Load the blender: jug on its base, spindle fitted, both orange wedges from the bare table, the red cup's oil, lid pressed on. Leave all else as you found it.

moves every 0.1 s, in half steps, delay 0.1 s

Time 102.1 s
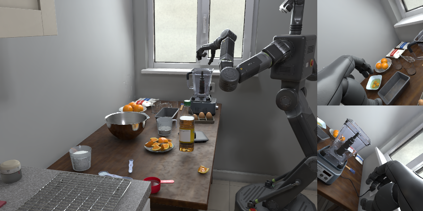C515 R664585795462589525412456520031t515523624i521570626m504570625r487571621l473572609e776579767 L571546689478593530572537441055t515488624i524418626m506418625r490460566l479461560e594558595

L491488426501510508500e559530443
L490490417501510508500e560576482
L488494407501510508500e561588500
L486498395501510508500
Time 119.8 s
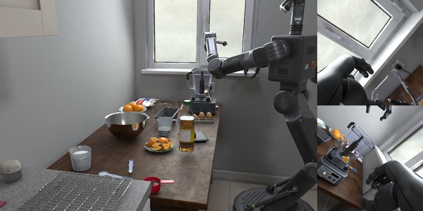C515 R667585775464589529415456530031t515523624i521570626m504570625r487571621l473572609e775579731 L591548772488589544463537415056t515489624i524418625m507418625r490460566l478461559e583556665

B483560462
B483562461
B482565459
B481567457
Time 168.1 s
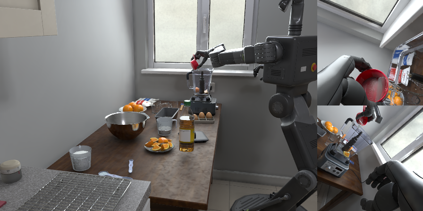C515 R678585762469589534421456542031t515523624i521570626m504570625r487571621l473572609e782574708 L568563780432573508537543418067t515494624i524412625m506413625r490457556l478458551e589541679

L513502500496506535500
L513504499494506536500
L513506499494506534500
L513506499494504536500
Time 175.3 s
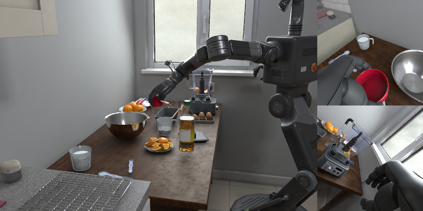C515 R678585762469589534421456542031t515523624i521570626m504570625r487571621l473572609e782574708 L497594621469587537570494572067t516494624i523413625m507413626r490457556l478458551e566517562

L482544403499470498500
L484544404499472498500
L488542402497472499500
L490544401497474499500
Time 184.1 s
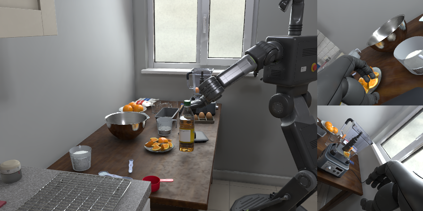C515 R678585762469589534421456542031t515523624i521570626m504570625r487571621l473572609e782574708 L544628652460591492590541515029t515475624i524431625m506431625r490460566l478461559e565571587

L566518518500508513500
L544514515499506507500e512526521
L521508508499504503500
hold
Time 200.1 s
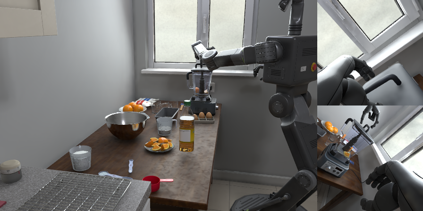C515 R678585762469589534421456542031t515523624i521570626m504570625r487571621l473572609e782573708 L580558786511590542480543412055t515498624i523428626m506428626r490460566l479461559e577542670

L495434474t500482500
L495450480t501485499e484474490
L497474488
hold
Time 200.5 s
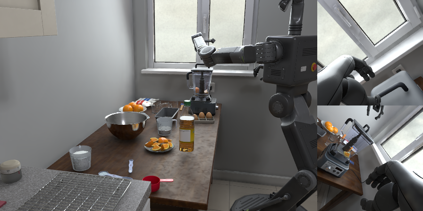C515 R678585762469589534421456542031t515523624i521570626m504570625r487571621l473572609e782573708 L579547782511590542480543412037t515479624i523428626m506428626r490460566l479461560e574537668

L501498497t500499500
hold
hold
hold
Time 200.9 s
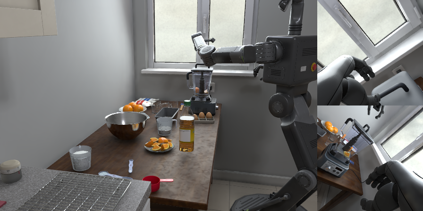C515 R678585762469589534421456542031t515523624i521570626m504570625r487571621l473572609e782573708 L579548783511590542480543412036t515479624i523428626m506428626r490460566l479461560e574537668

hold
hold
E511497
E536491
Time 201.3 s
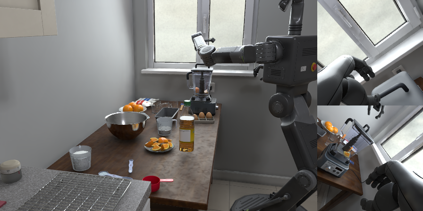C515 R678585762469589534421456542031t515523624i521570626m504570625r487571621l473572609e782573708 L579548783511590542480543412036t515479624i523428626m506428626r490460566l479461560e574537668

E570483
E602475
E623470
E631468
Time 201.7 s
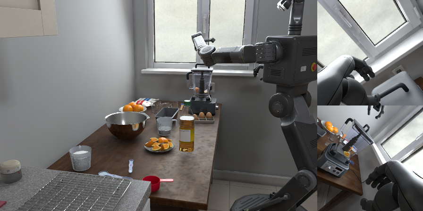C515 R678585762469589534421456542031t515523624i521570626m504570625r487571621l473572609e782573708 L579548783511590542480543412036t515479624i523428626m506428626r490460566l479461560e574537668

E623470
E601475
E567483
hold
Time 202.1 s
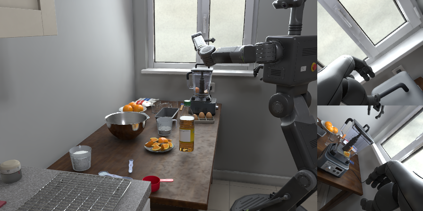C515 R678585762469589534421456542031t515523624i521570626m504570625r487571621l473572609e782573708 L579548783511590542480543412036t515479624i523428626m506428626r490460566l479461560e574537668

hold
hold
hold
hold
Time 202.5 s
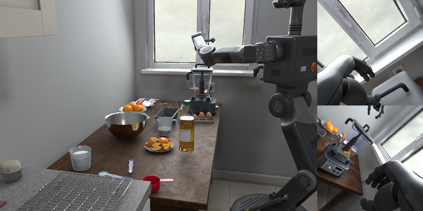C515 R678585762469589534421456542031t515523624i521570626m504570625r487571621l473572609e782573708 L579548783511590542480543412036t515479624i523428626m506428626r490460566l479461560e574537668

hold
hold
hold
hold
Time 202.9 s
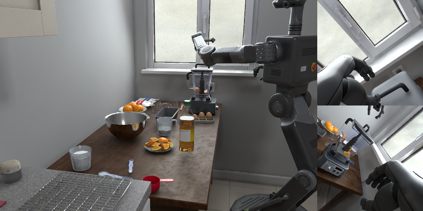C515 R678585762469589534421456542031t515523624i521570626m504570625r487571621l473572609e782573708 L579548783511590542480543412036t515479624i523428626m506428626r490460566l479461560e574537668

hold
hold
hold
hold
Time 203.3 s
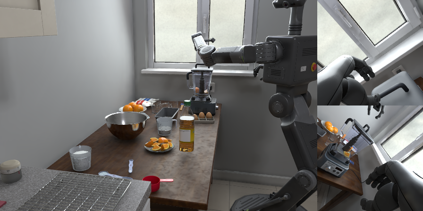C515 R678585762469589534421456542031t515523624i521570626m504570625r487571621l473572609e782573708 L579548783511590542480543412036t515479624i523428626m506428626r490460566l479461560e574537668

hold
hold
hold
hold
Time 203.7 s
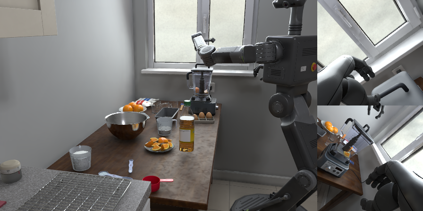C515 R678585762469589534421456542031t515523624i521570626m504570625r487571621l473572609e782573708 L579548783511590542480543412036t515479624i523428626m506428626r490460566l479461560e574537668

hold
hold
hold
hold
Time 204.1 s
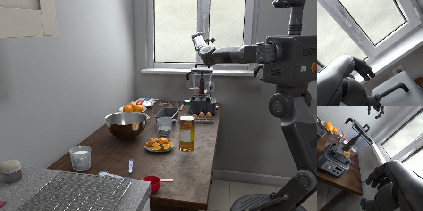C515 R678585762469589534421456542031t515523624i521570626m504570625r487571621l473572609e782573708 L579548783511590542480543412036t515479624i523428626m506428626r490460566l479461560e574537668

done
